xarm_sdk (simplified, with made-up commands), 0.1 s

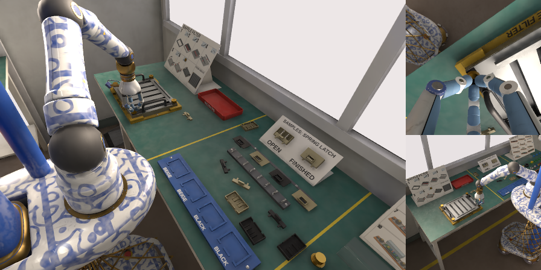R 310 448 63, 1 0 -100, 89 46 1, 6, tips 0 -11 146, 9 6 146, -9 6 146. Base. Camera 80 -443 677, 44 61 -66, 84 -54 6
arm.set_servo_cartesian([310.4, 448.1, 62.7, 179.6, 0.1, 117.2])
arm.set_gripper_position(35)
arm.move_thumb(0.0, -10.8, 146.3)
arm.move_index(9.3, 5.9, 146.3)
arm.move_middle(-9.1, 6.2, 146.4)
base.move(0.0, 0.0, 0.0)

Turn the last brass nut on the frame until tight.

arm.set_servo_cartesian([310.0, 448.5, 58.4, 179.8, -0.2, 86.2])
arm.set_gripper_position(55)
arm.move_thumb(0.0, -12.7, 147.2)
arm.move_index(9.9, 7.3, 147.0)
arm.move_middle(-11.9, 4.4, 147.3)
